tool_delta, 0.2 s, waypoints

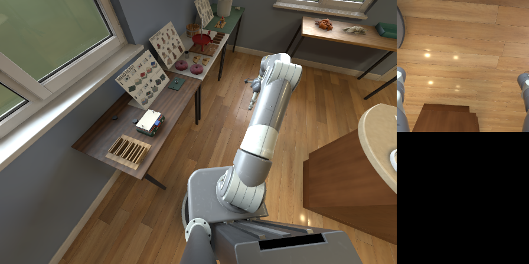R 410 730 729, 0 100 0, 35 0 94, 152, tips 0 -93 176, 30 124 158, 0 90 178, -30 120 161. Base. Camera 1605, 0 86 51, 100 0 0

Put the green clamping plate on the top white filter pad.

R502500500500500500500t500500500i500501500m500500500r500503497 B524500524
